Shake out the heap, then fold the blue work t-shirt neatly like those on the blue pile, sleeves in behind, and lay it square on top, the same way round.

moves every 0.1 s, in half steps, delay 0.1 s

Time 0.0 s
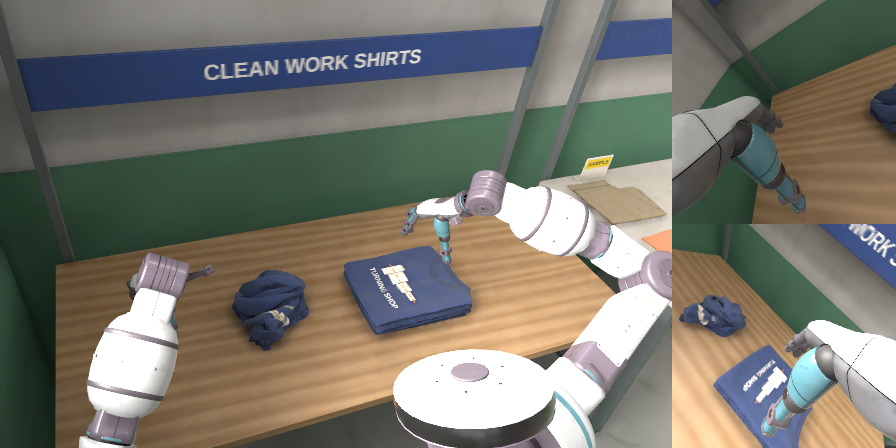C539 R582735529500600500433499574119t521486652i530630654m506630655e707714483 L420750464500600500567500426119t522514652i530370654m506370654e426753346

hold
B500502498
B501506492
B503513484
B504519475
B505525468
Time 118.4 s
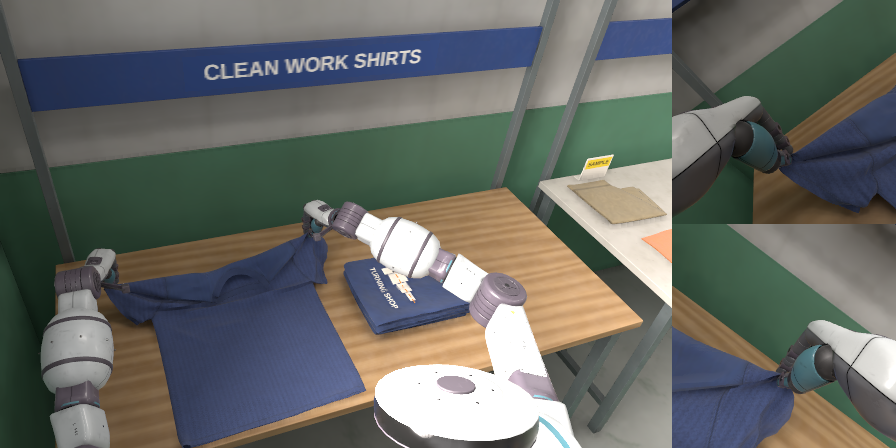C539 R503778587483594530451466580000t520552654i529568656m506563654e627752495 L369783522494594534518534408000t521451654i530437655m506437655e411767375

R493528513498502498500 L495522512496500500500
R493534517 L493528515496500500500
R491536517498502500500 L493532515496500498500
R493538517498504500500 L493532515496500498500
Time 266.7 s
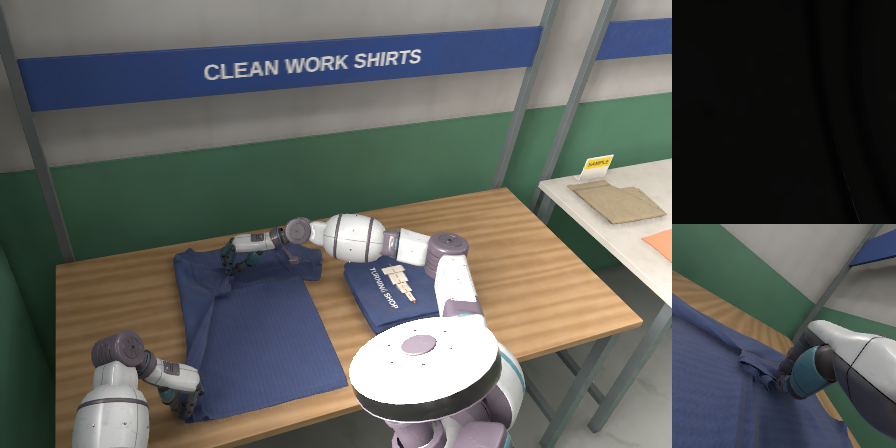C539 R444801562450587495414450489000t520547653i529562655m506561653e603763547 L434806441500600500405500468000t522450654i533435656m506437654e431785335

L486482497
L486482497
L488484497
L492488499
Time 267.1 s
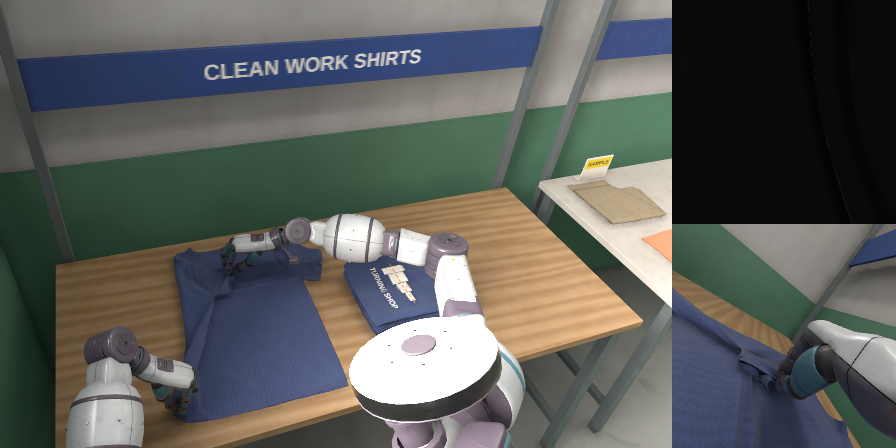C539 R444801562450587495414450489000t520547653i529562655m506561653e603763547 L431802441500600500405500468000t522450654i533435656m506437654e431783336

L496494498
L498498500
hold
hold
hold
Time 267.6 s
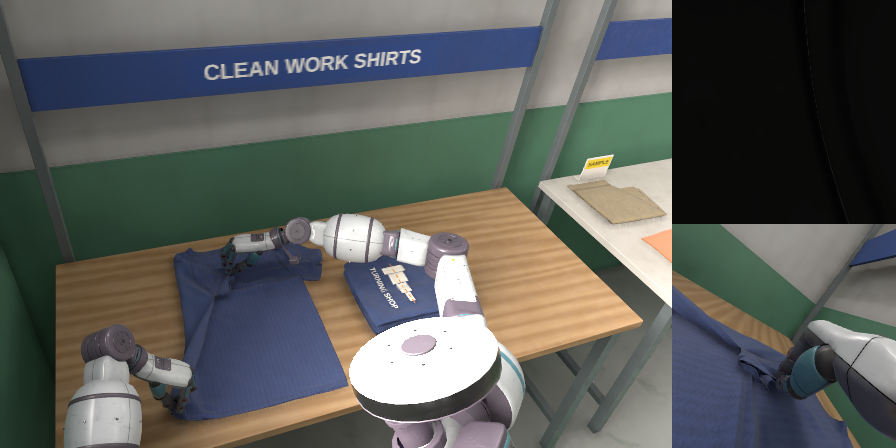C539 R444801562450587495414450489000t520547653i529562655m506561653e603763547 L430801441500600500405500468000t522450654i533435656m506437654e430782336

L504492500500496502500
L510486501498492504500
L520478502498490504500
L528474504498488506500
L532474503498486506500e493482491
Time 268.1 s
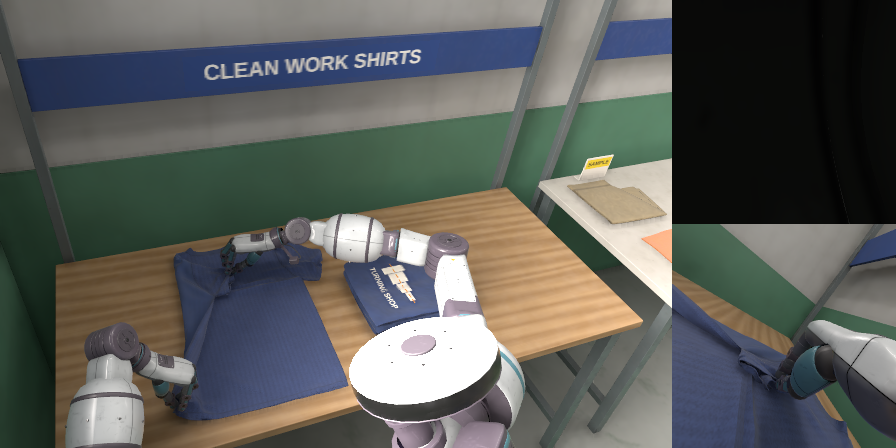C539 R444801562450587495414450489000t520547653i529562655m506561653e603763547 L432799441498600499407498464000t522450654i533435656m506437654e430781335

L535478505497486508500m501509495e493484493
L539482505495488508500
L543486507495490510500
L545492508495490510500
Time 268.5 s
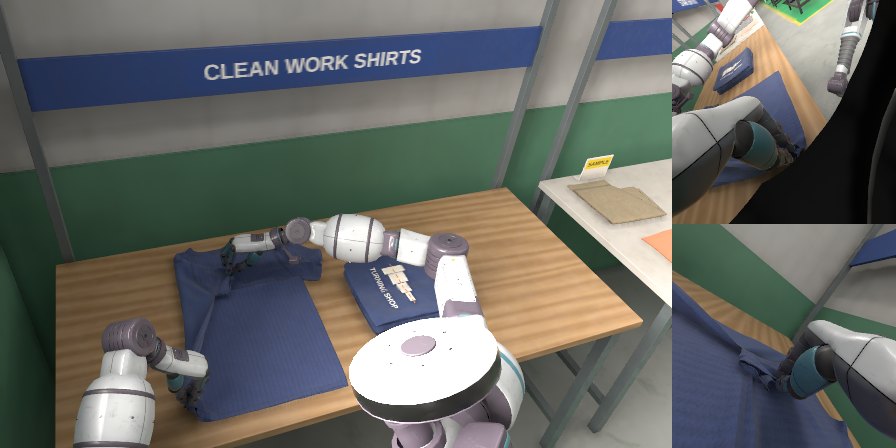C539 R444801562450587495414450489000t520547653i529562655m506561653e603763548 L439794442492600496411491455000t522450654i533435656m506437654e429778334

L547500510495492510500
L547506512495494510500
L545508512493494513500
L541512511493496513500
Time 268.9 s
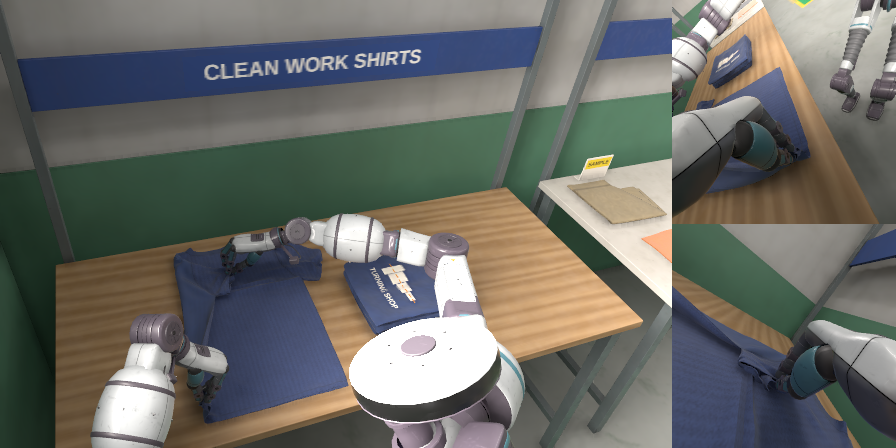C539 R444801562450587495414450489000t520547653i529562655m506561653e603763548 L448794443485598492415482451000t522450654i533435656m506437654e428777337

L539514511493498513500
L533520509491498513500
L529524510491500513500
L525526510493500511500
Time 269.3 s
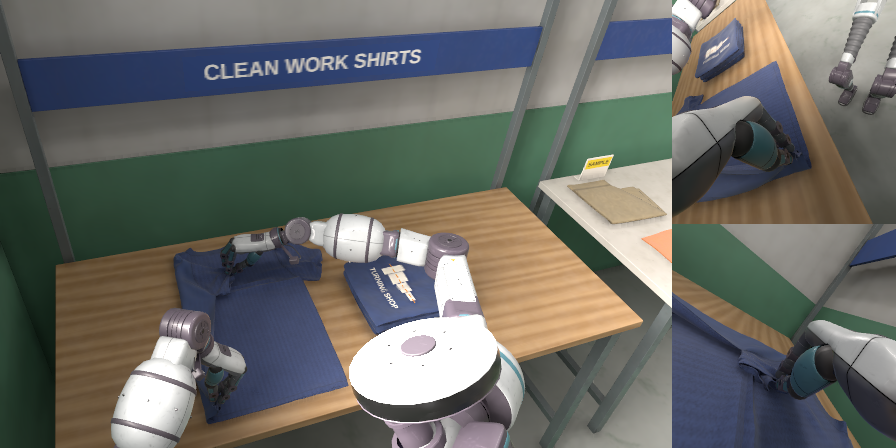C539 R444801562450587495414450489000t520547653i529562655m506561653e603763548 L456797445475596485418471450000t522450654i533435656m506437654e428776342

L519526509495500510500
L512522505497500508500
L508516503498500504500
L506510502498500502500
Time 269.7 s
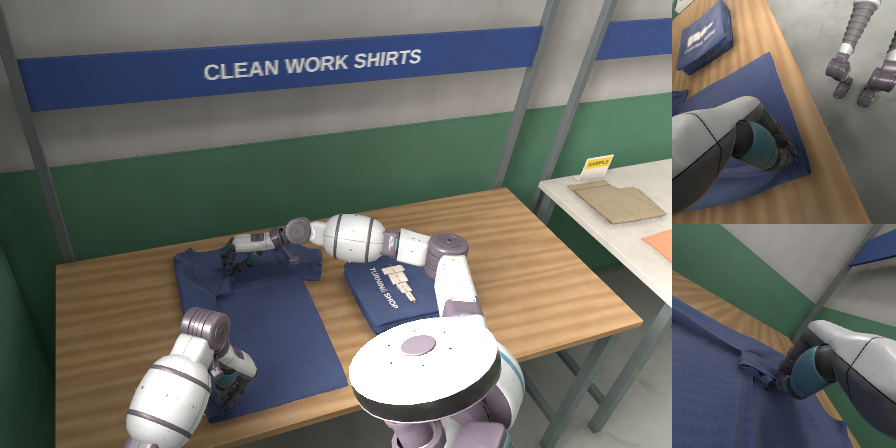C539 R444801562450587495414450489000t520547653i529562655m506561653e603763548 L460802447468593481421463452000t522450654i533435656m506437654e429777346

hold
hold
hold
R502510500498502498500 L504506500505500492500
